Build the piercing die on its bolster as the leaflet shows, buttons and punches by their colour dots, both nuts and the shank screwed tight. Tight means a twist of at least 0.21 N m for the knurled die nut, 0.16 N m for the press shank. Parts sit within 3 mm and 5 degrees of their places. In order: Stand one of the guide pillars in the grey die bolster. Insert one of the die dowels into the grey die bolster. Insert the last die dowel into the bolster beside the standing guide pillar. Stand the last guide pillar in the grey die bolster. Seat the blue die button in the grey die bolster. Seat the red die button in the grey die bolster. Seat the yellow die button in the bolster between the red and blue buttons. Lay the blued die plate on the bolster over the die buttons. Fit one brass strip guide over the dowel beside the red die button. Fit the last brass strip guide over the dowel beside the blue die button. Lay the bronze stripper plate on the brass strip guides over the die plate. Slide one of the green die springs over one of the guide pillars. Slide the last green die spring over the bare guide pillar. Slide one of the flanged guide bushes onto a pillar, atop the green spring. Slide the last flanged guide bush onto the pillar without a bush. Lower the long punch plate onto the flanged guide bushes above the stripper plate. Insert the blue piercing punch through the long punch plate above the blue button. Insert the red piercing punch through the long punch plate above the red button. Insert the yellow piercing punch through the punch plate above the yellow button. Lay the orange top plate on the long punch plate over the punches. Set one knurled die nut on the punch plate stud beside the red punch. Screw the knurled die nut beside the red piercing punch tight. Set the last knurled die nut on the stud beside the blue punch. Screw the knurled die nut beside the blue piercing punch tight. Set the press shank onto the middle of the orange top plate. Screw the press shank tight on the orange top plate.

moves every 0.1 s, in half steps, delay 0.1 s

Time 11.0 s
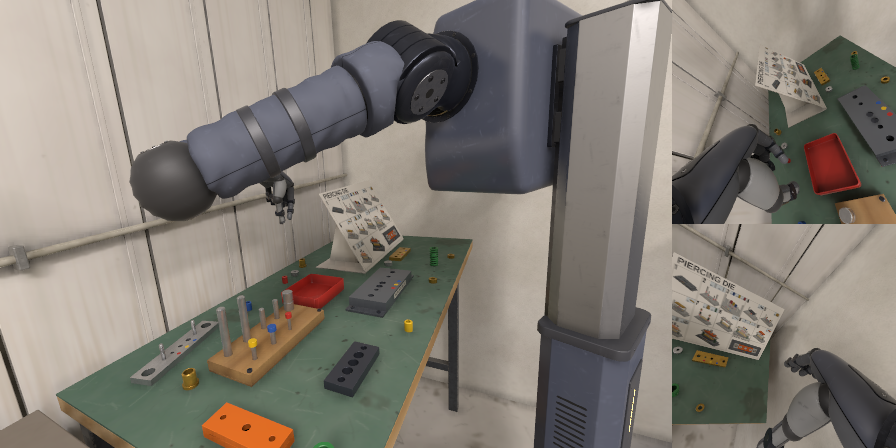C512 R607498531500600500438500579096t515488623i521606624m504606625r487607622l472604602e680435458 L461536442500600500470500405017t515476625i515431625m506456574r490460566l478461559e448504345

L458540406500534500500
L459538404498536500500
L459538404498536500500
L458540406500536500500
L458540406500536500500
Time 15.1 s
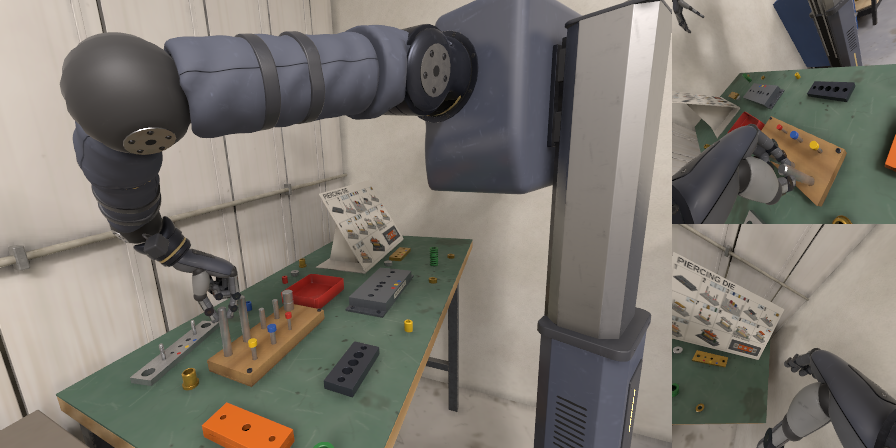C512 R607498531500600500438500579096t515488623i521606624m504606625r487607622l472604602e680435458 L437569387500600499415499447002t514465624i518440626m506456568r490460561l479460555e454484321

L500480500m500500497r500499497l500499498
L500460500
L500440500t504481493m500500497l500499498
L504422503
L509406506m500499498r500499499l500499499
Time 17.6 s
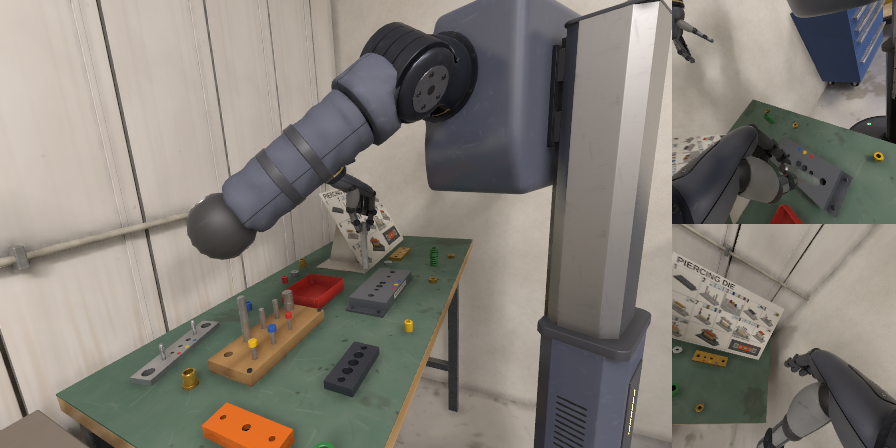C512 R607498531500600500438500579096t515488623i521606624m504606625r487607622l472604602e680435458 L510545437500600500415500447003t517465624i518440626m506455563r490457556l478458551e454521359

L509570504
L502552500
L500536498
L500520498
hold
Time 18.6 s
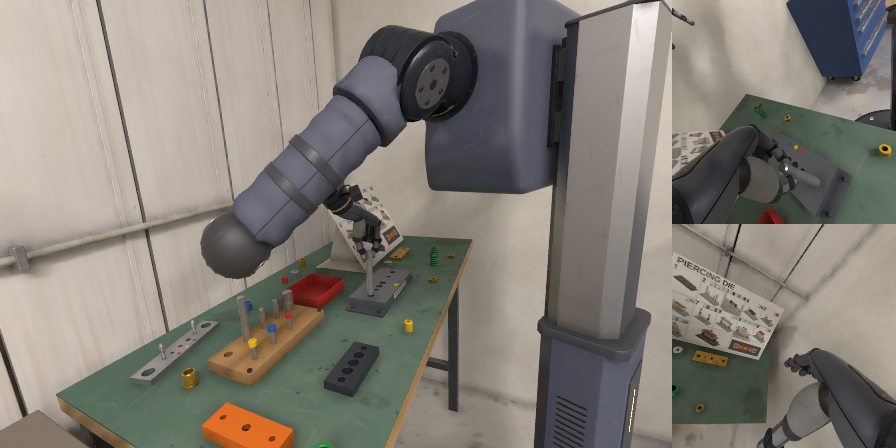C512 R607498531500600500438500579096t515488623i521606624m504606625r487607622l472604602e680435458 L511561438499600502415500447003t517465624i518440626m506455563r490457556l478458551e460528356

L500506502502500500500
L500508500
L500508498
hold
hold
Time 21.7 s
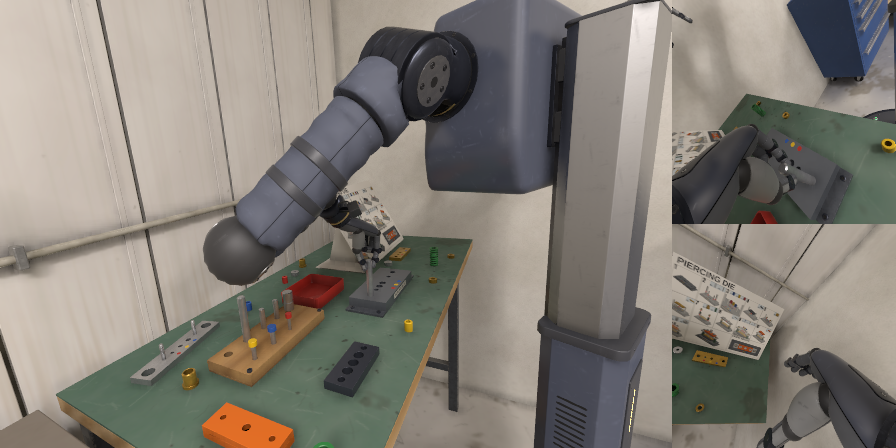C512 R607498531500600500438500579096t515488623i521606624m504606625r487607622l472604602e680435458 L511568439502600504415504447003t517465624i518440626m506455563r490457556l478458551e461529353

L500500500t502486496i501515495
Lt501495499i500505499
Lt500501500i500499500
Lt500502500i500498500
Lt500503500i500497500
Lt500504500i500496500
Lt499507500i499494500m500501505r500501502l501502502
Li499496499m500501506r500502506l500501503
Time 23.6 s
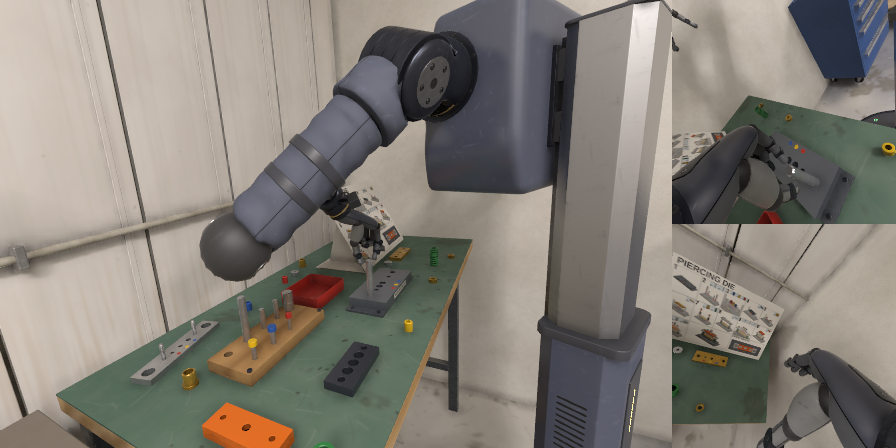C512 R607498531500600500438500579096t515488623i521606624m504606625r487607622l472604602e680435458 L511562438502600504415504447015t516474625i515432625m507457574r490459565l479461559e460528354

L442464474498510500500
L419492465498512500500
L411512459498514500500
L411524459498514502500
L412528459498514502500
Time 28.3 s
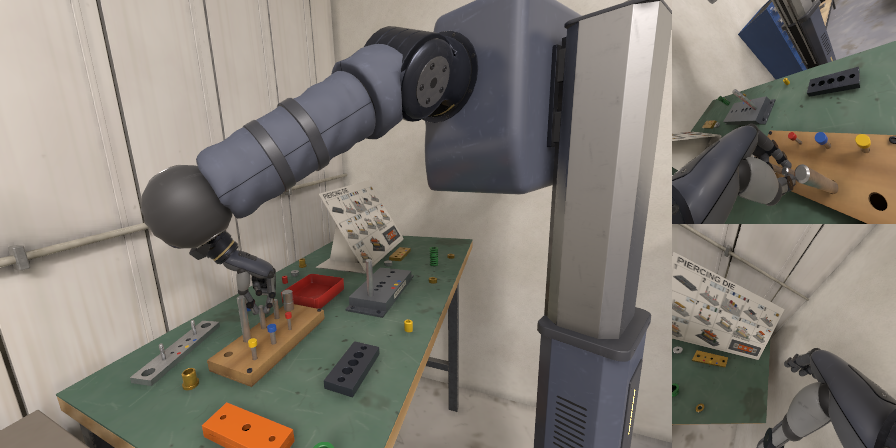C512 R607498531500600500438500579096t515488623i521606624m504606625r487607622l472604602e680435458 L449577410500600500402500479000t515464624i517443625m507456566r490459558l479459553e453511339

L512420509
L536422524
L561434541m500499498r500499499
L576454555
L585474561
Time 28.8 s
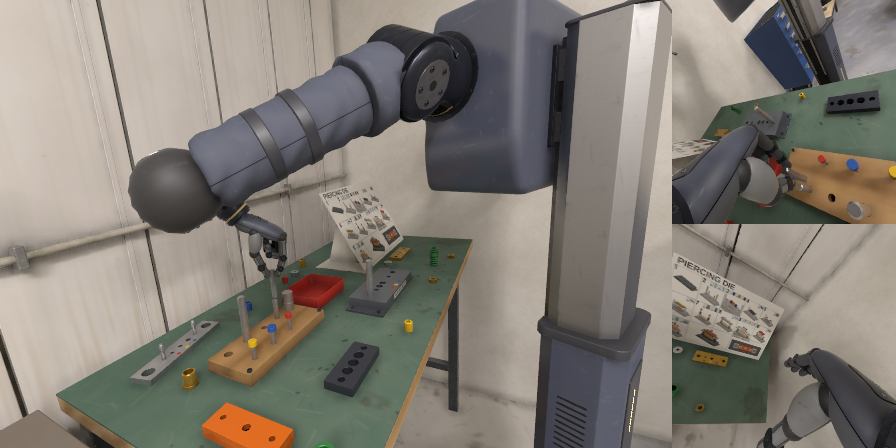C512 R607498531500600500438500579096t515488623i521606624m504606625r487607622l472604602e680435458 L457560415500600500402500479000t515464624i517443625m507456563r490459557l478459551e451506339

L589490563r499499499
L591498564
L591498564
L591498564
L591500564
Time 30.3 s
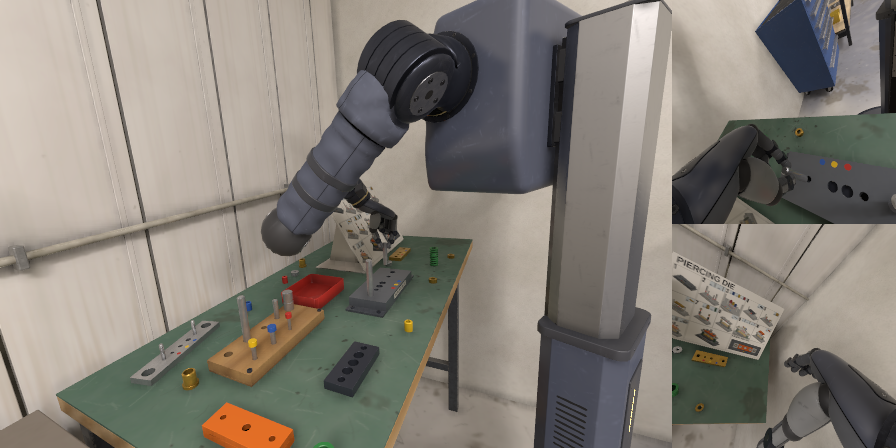C512 R608498531500600500438500579096t515488623i521606624m504606625r487607622l472604602e680435458 L527566466500600499402500479000t516464624i517443625m507455562r490457556l478458551e471533395

L504538501
L500520500
hold
L500500500502500500500
hold
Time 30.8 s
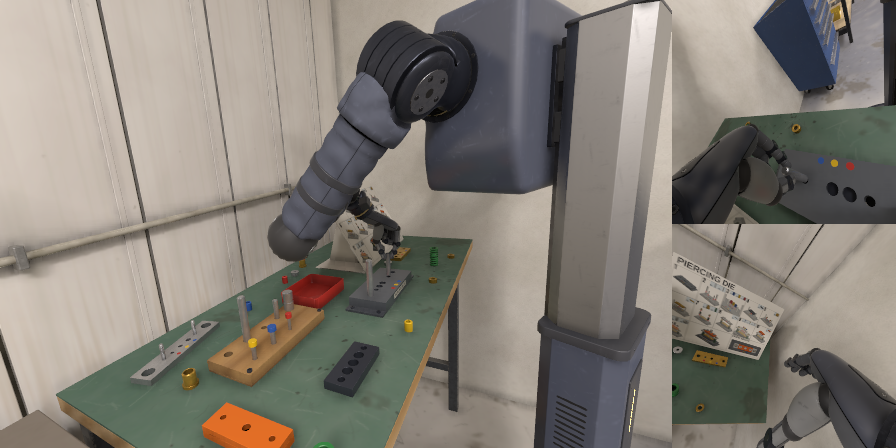C512 R607498531500600500438500579096t515488623i521606624m504606625r487607622l472604602e680435458 L528573467500600500402500479000t516464624i517443625m507455562r490457556l478458551e474536394

L500500500
L500502502
L499504504
L499506504
L500508502t504484494
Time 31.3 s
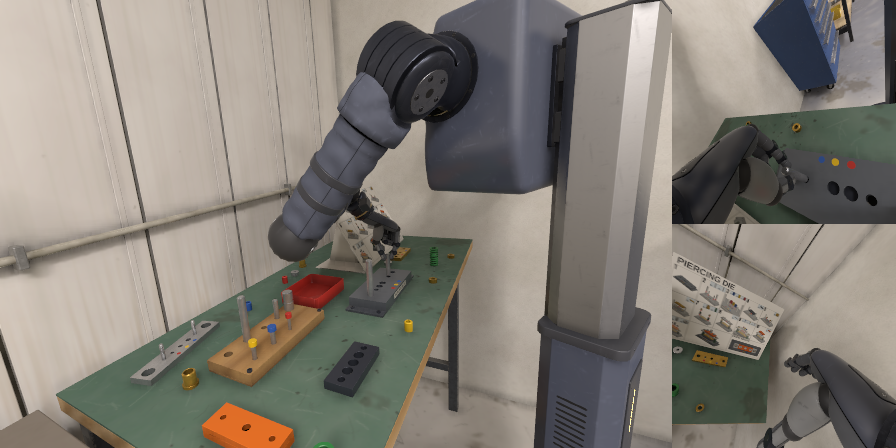C512 R607498531500600500438500579096t515488623i521606624m504606625r487607622l472604602e680435458 L528573468500600500402500479000t516464624i517443625m507455562r490457556l478458551e474536394

L500508500
L500508500
hold
hold
hold
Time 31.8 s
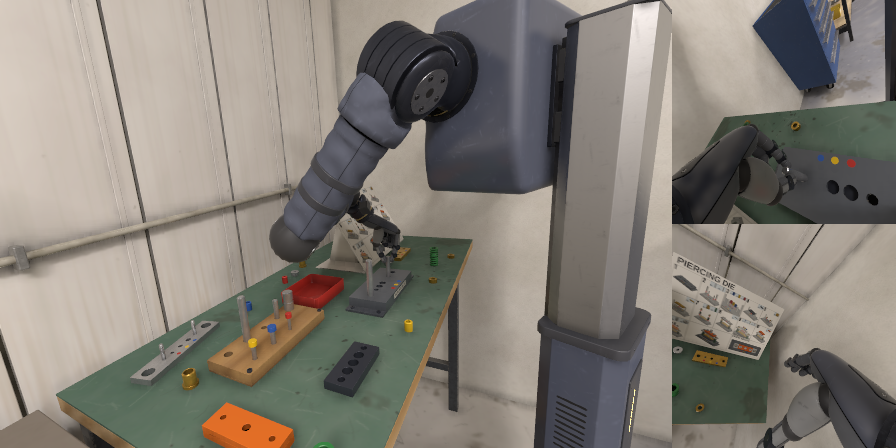C512 R607498531500600500438500579096t515488623i521606624m504606625r487607622l472604602e680435458 L528575468500600500402500479000t517464624i517443625m507455562r490457556l478458551e474536394

L500512498
L500524498
L500522500
L500510500
L500506500
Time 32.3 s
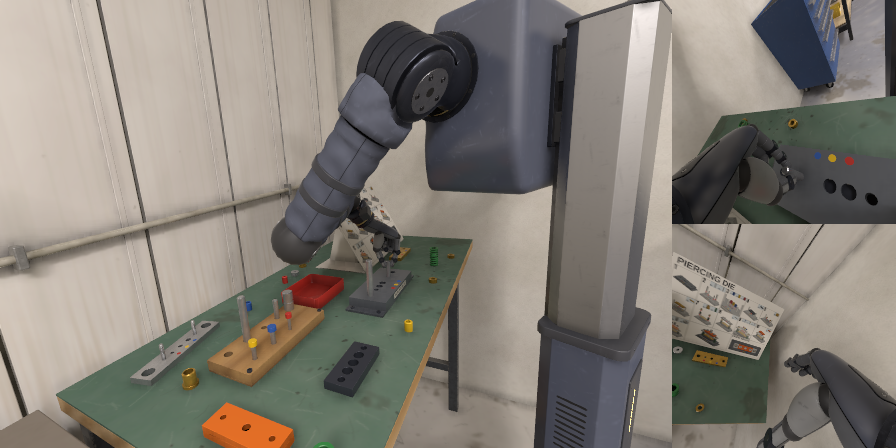C512 R607498531500600500438500579096t515488623i521606624m504606625r487607622l472604602e680435458 L528579468500600500402500479000t517464624i517443625m507455562r490457556l478458551e475537394

L500506500
hold
hold
Lt502488496i501512496
Lt501496499i500504499
Lt500501500i500499500
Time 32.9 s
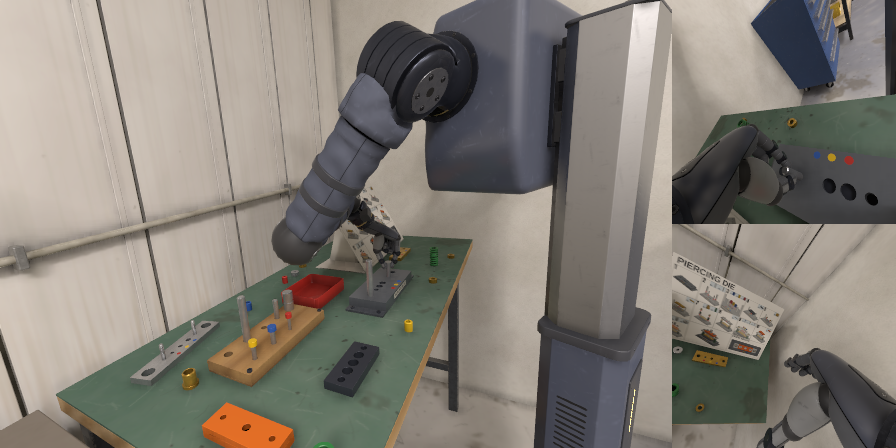C512 R607498531500600500438500579096t515488623i521606624m504606625r487607622l472604602e680435458 L528580468500600500402500479000t517464624i517443625m507455562r490457556l478458551e475537393

Lt500502500i500498500
Lt500503500i500497500
Lt500504500i500496500
Lt499507500i499492500m500501505r500500503l500501502
Lm500501504r500501504l501502505
Lm500502508r500502507l500501504
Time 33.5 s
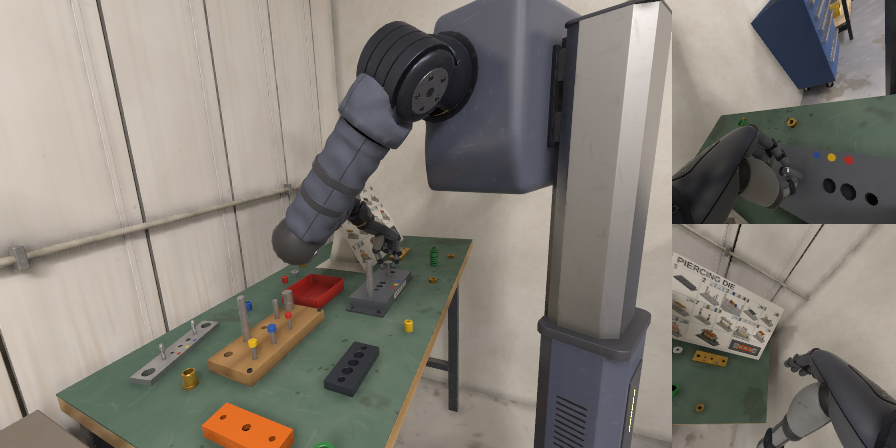C512 R607498531500600500438500579096t515488623i521606624m504606625r487607622l472604602e680435458 L528580468500600500402500479009t516470624i517437626m507455563r490458556l478459552e475537393

Li499498500m500501507r500501504
Lm500500506r500499503l500500502
Lr500500502
Lm499499502r500500502
Ll500500502
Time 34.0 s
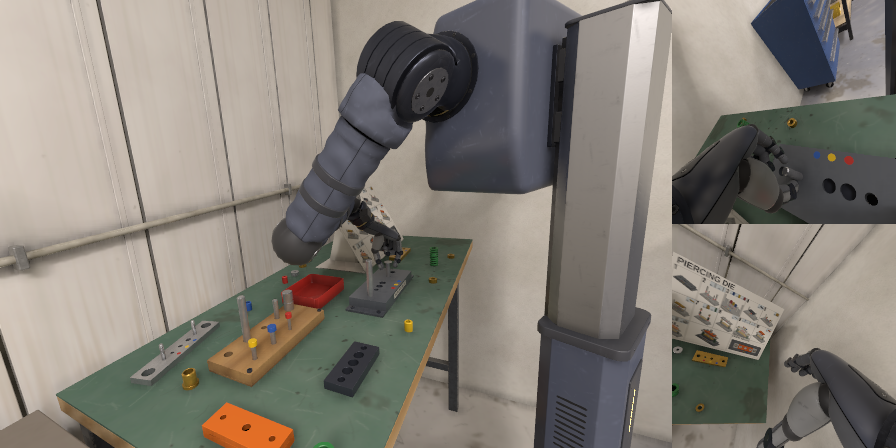C512 R607498531500600500438500579096t515488623i521606624m504606625r487607622l472604602e680435458 L528580468500600500402500479015t516474624i515432626m507457573r490459564l478460557e475537393

L498496500r500500502
L498478500
L495458497r500501501l501500501
L477450483500502500500
L452452467500504500500l501501501
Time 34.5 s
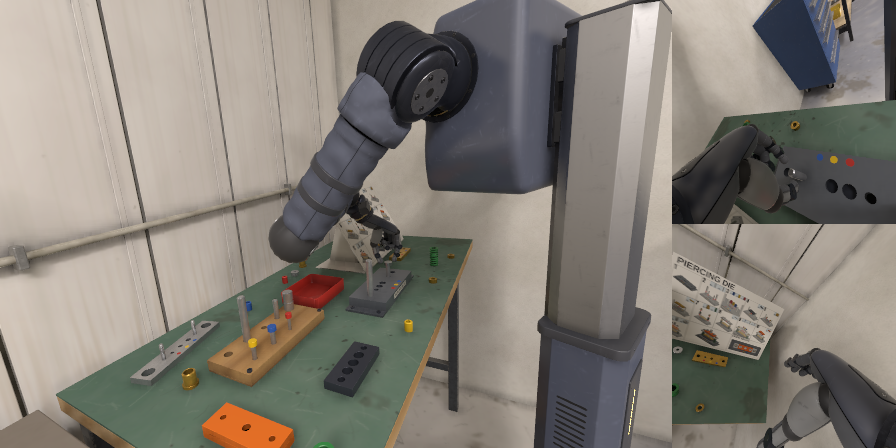C512 R607498531500600500438500579096t515488623i521606624m504606625r487607622l472604602e680435458 L528575468500600500402500479015t516474624i515432626m506456574r490459566l478460559e474536394

L430468455498506500500
L417484446498506500500
L412494443500506498500
L412498443500506500500
L413500445498506500500
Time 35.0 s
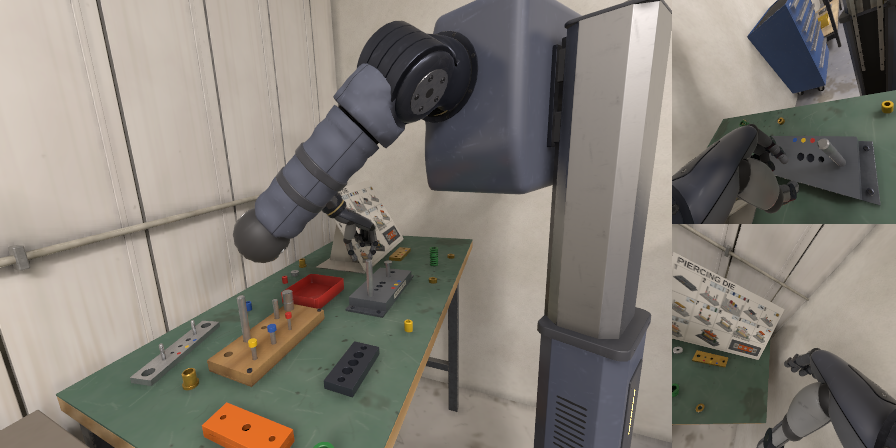C512 R607498531500600500438500579096t515488623i521606624m504606625r487607622l472604602e680435458 L509568455500600501401500483015t516474624i515432626m506456574r490460566l479461560e463531380

L413500445498506500500
L412500443498506500500
L412500443500506500500
L412500443500506500500
L413502445498506500500
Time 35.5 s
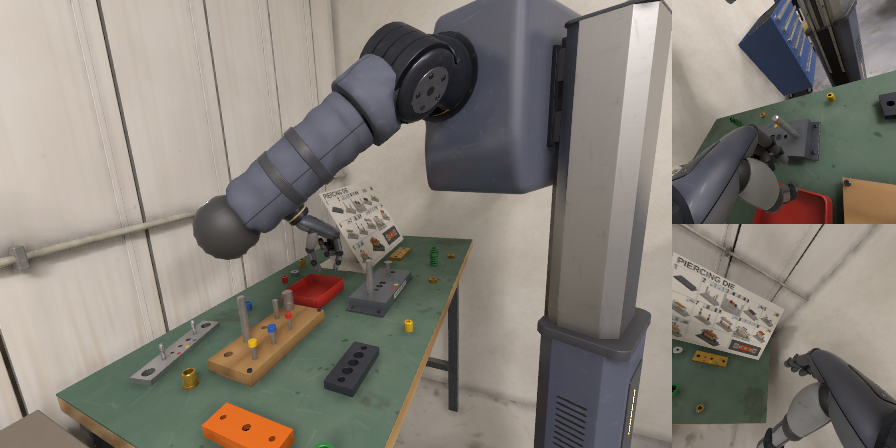C512 R607498531500600500438500579096t515488623i521606624m504606625r487607622l472604602e680435458 L483567438501600501401501490015t516474624i515432626m506456574r490460566l479461560e455523363

L413504445498506502500
L415504446500506502500
L423506449500506500500
L435512458
L451518469498504500500
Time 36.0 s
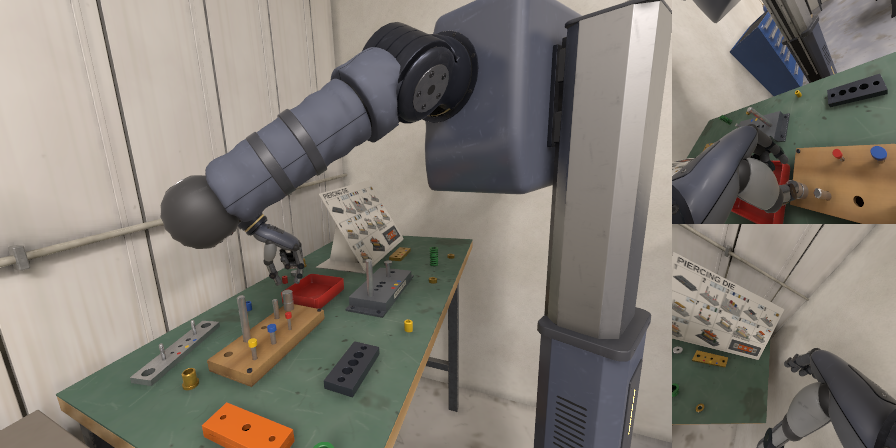C512 R607498531500600500438500579096t515488623i521606624m504606625r487607622l472604602e680435458 L461569423501600501400501495015t516474624i515432626m506456574r490460566l479461560e452515351

L467520481
L486514491
L496506497500500502500
hold
hold
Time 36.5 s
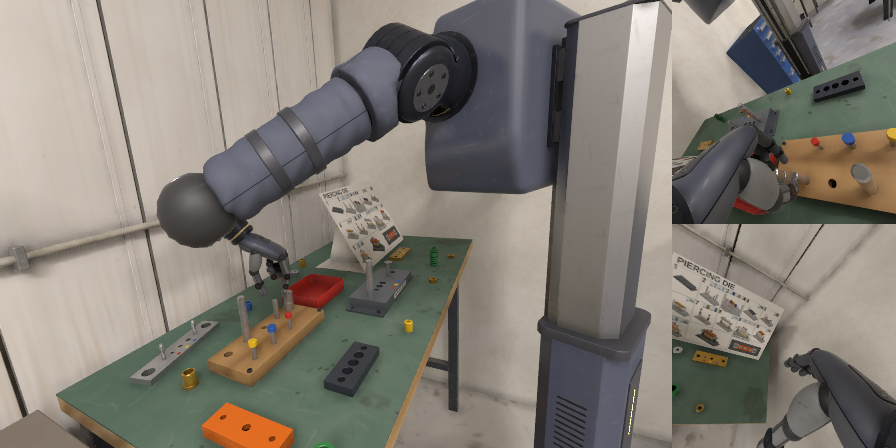C512 R607498531500600500438500579096t515488623i521606624m504606625r487607622l472604602e680435458 L455572420501600500400501496015t516474624i515432626m506456574r490460566l479461560e452514349

L498516500e499500504
L498534502e501506506
L499538504
L500530502
L502516500
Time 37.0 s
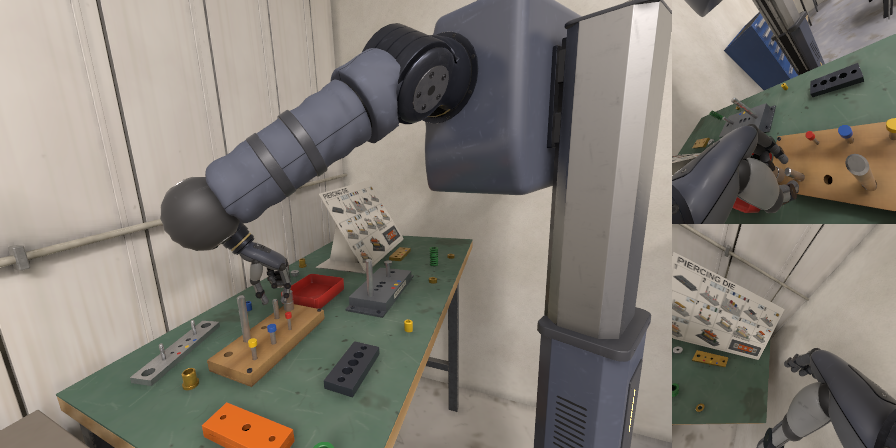C512 R607498531500600500438500579096t515488623i521606624m504606625r487607622l472604602e680436458 L455579420500600500400500496015t516474624i515432626m506456574r490460566l479461560e452515350

L500506498
hold
hold
Lt500497501i500505500
hold
Lt499496500i500506500
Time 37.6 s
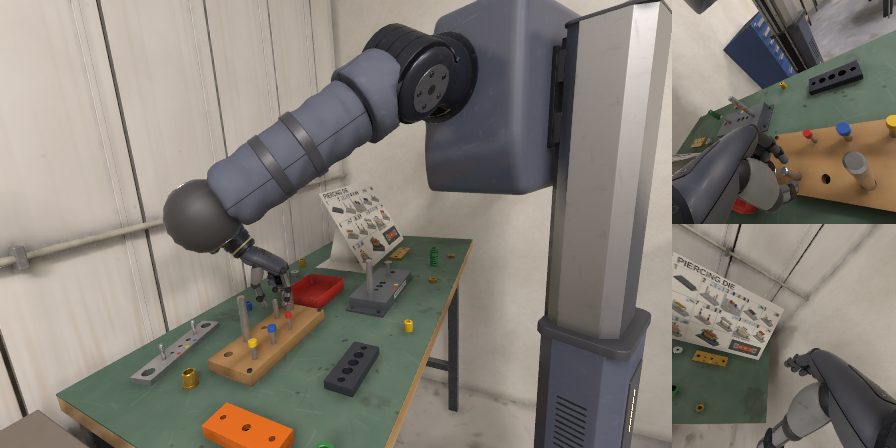C512 R607498531500600500438500579096t515488623i521606624m504606625r487607622l472604602e680436458 L455580420500600500400500496015t516474624i515432626m506456574r490460566l479461560e452516350

Lt499494500i500506500
Li500506500
Lt500495500i500506500
Lt500495500i501506500
Lt500498499i500503499
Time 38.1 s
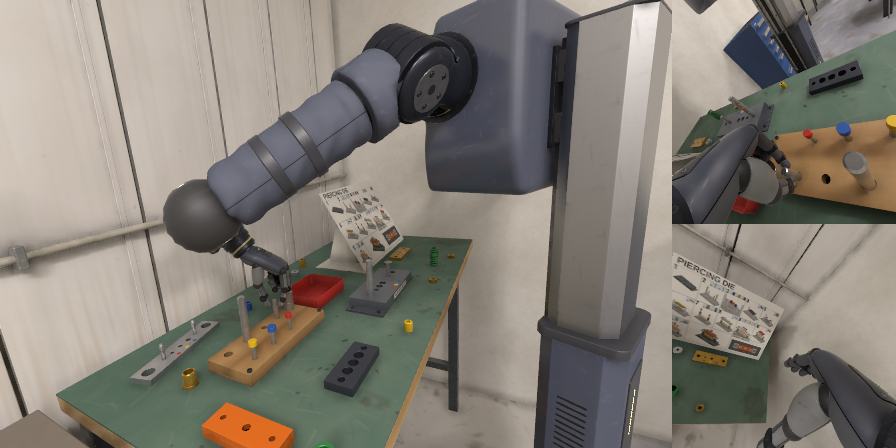C512 R607498531500600500438500579096t515488623i521606624m504606625r487607622l472604602e680436458 L455580420500600500400500496003t515467625i516441626m506456574r490460566l479461560e452516350

Lt501492498i502508497m500500499r500500499l500500499
Lt502486495i503514494m501500497r500500497l500500497
Lt502482493i503517493l501500497
Lm500500497r500500497
Lt502482494i502517493m500500497r500500497l501499497
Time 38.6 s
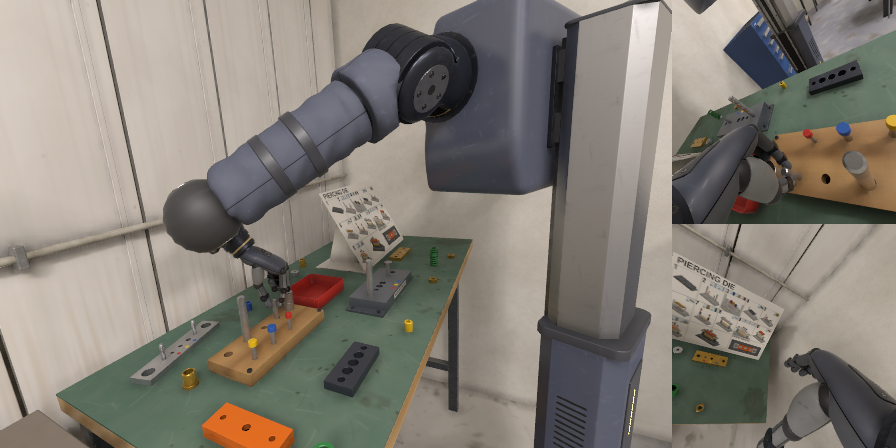C512 R607498531500600500438500579096t515488623i521606624m504606625r487607622l472604602e680436458 L455580420500600500400500496000t515465624i517444625m506456572r490460564l479461557e452516350

Lm500500497
Lm500500497r500500497
L500496500t503482494m500500497r500499497l500500498
L500480500
L500462500m500500497r500499497l500500498
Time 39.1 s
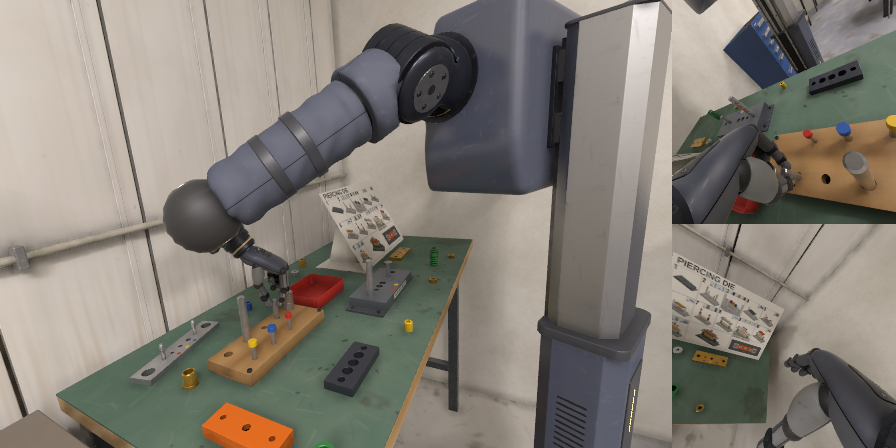C512 R607498531500600500438500579096t515488623i521606624m504606625r487607622l472604602e680436458 L455580420500600500400500496000t514465624i516444625m506456567r490460560l479460554e452516350

L502440500
L504422501500502500500
L509410504500504502500m500499498r500499499l500499499
L521404508500504500500
L536406516500504500500
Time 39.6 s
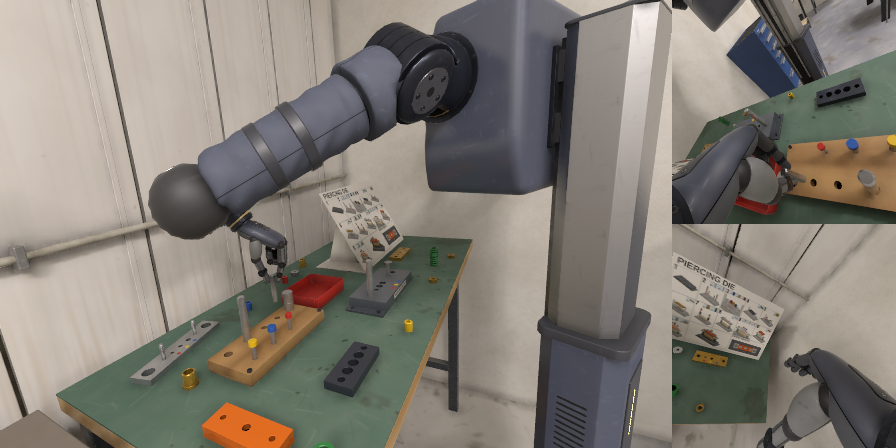C512 R607498531500600500438500579096t515488623i521606624m504606625r487607622l472604602e680436458 L456562420499600500400499498000t514465624i516444625m507456564r490459557l479460552e450510348

L553416521498506500500t504482494m500500499r499499499l500499499
L572434529498506500500
L585456534500504498500
L594478538500504498500
L596490538500506500500e507524557
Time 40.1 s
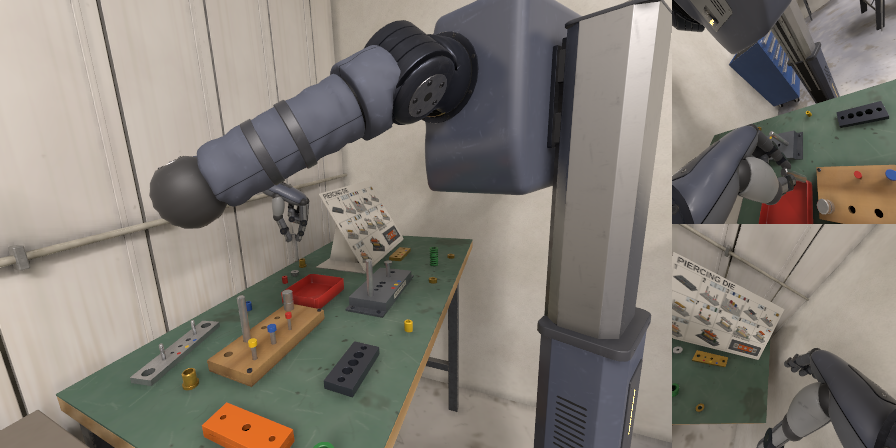C512 R607498531500600500438500579096t515488623i521606624m504606625r487607622l472604602e680436458 L469543426499600500400499502000t515465624i516444625m507455563r490458556l478458551e448509355

L598496541500506500500e509524563
L598502541500504498500
L598510539500504498500
L595520536500504500500
L585540534502504500500
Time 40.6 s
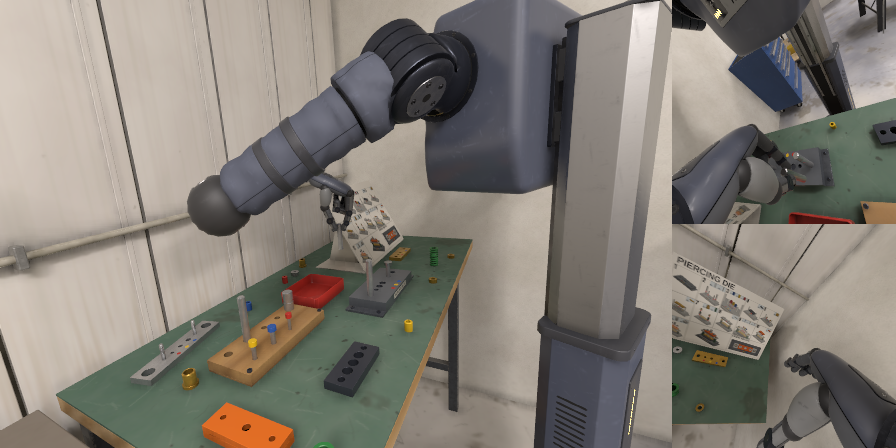C512 R607498531500600500438500579096t515488623i521606624m504606625r487607622l472604602e680435458 L498542438500600499400500507000t515465624i516444625m507455563r489458556l478458551e451516373

L573560530502504498500
L553578521500506498500
L536586514
L521582506502504500500
L510570502
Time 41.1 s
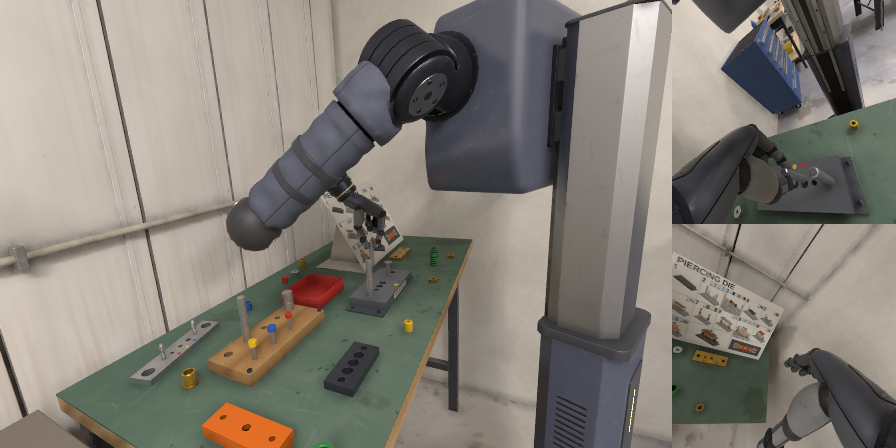C512 R608498531500600500438500579096t515488623i521606624m504606625r487607622l472604602e680435458 L516560445500600499401500511000t515465624i516444625m507455563r489458556l478458551e460527383

L504552501
L502536500
L500518500500502498500
hold
hold
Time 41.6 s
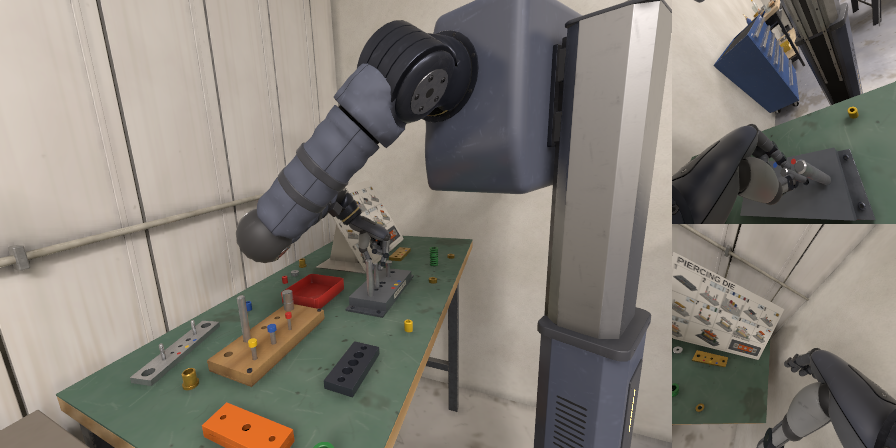C512 R607498531500600500438500579096t515488623i521606624m504606625r487607622l472604602e680435458 L517573446500600500401500513000t515465624i516444625m507455563r489458556l478458551e464531381

hold
hold
L496500501
L495504503
L496506501
L498508500
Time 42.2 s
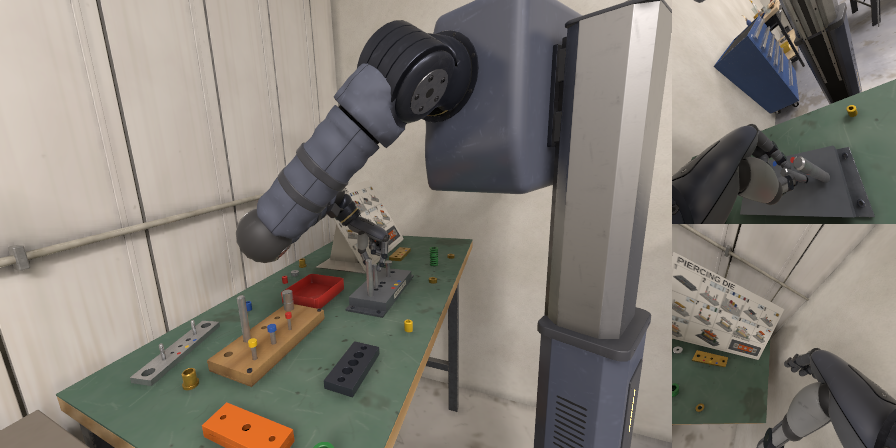C512 R607498531500600500438500579096t515488623i521606624m504606625r487607622l472604602e680435458 L517573446500600500401500514000t515465624i516444625m507455563r489458556l478458551e463531381

L500508500
L500508500
hold
hold
hold
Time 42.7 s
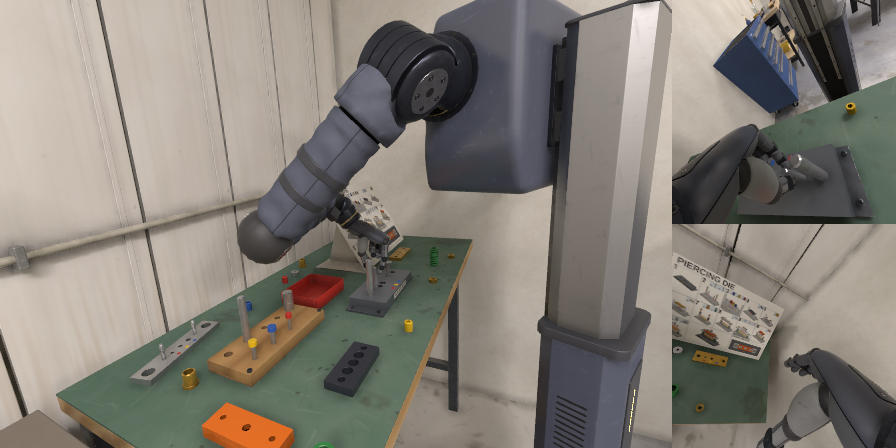C512 R607498531500600500438500579096t515488623i521606624m504606625r487607622l472604602e680435458 L517575446500600500401500514000t515465624i516444625m507455563r489458556l478458551e464531381

L500512500
L500524500
L500522498
L500512498
L500506500
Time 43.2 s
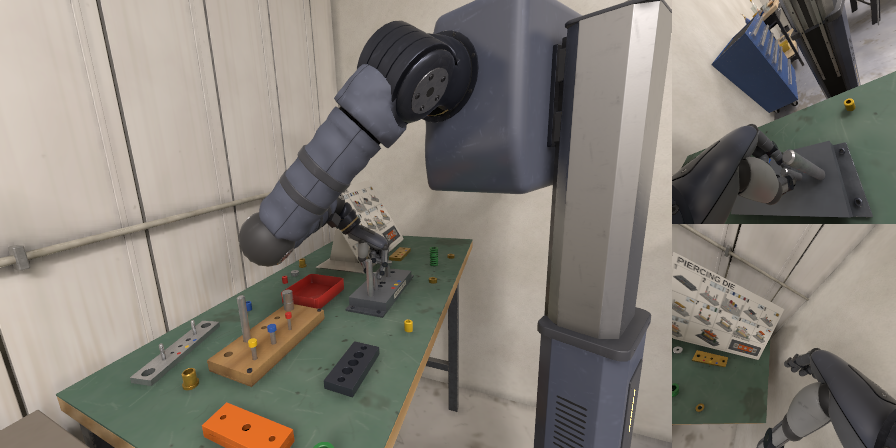C512 R607498531500600500438500579096t515488623i521606624m504606625r487607622l472604602e680435458 L517579446500600500401500514000t515465624i516444625m507455563r489458556l478458551e465532381

L500506500
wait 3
Lt501491497i501508497
L498500500t499500500i500501500
Lt500502500i500499500
L498500502t501503500i500498500
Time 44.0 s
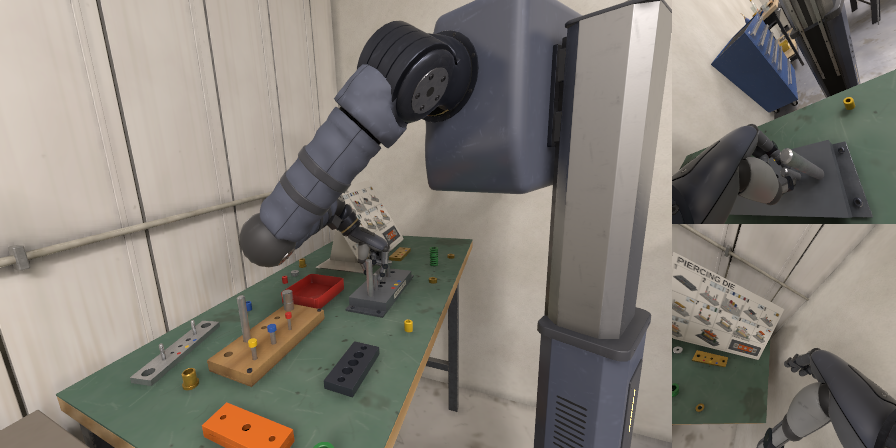C512 R607498531500600500438500579096t515488623i521606624m504606625r487607622l472604602e680435458 L516580446500600500401500514002t515465624i516443626m507455563r489458556l478458551e465533380

Lt501503500i500497500
L498496500t500507500i499492500m500500502r500501502l500501501
L498478500t500508500i499487499m500503504r500502506l501502505
L498456500i499490499m500500505r500501505l500501504
L495434495i500495500m500502505l501502504
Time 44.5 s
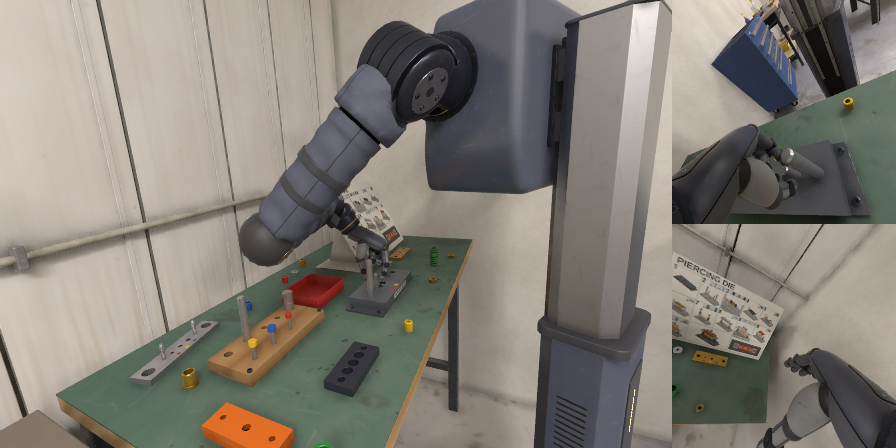C512 R607498531500600500438500579096t515488623i521606624m504606625r487607622l472604602e680435458 L516578446500600500401500514013t515473625i515434626m507456565r490459558l478459552e464532381

L486420491m500500506r500500502l501501504
L468420479i500501500m500500506l501501504
L450426467i500501500r500500502
L432446455500500500500r500500502
L421466449r500500502l500500501
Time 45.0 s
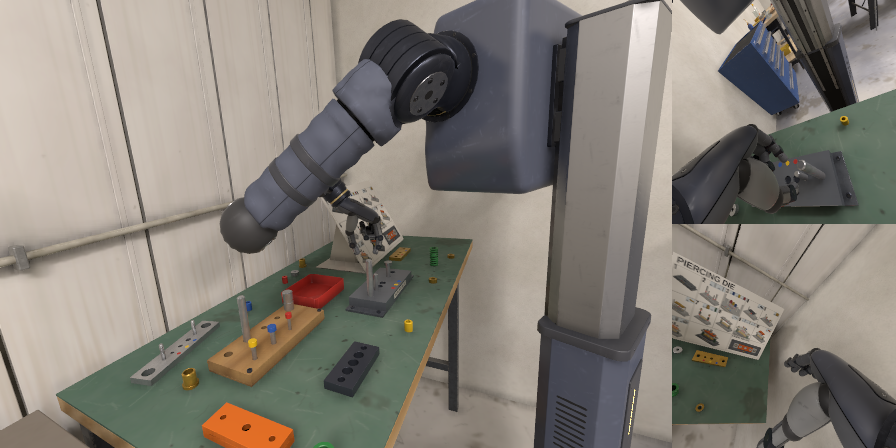C512 R608498531500600500438500579096t515488623i521606624m504606625r487607622l472604602e680435459 L509558442500600500401500513018t515476624i515430625m507457573r490459563l479461559e457525378

L415484446r500500502
L414494443
L414498443r500500502
L413500445
L413502445
